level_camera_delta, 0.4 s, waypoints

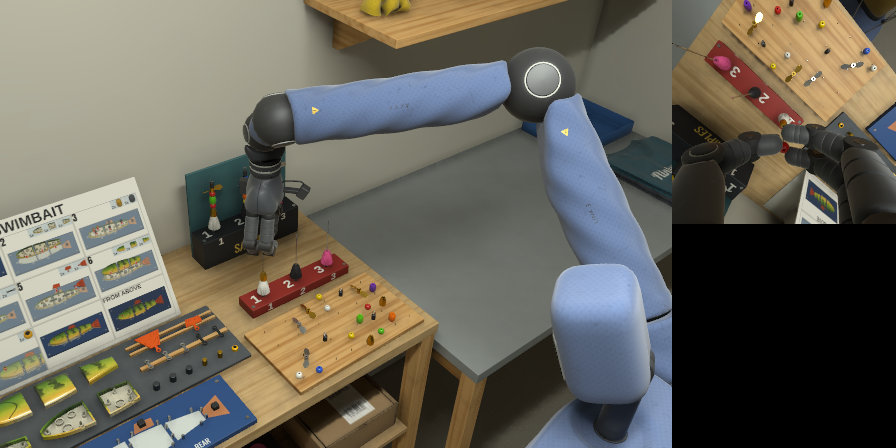R -97 897 1146, 0 100 0, -19 0 -98, 0, tips 0 -13 159, 15 6 158, -15 12 161. Base. Camera 1937, 3 59 81, 100 -5 0

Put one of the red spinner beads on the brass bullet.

R501508499t500504498i500501500m500494497 B500500500
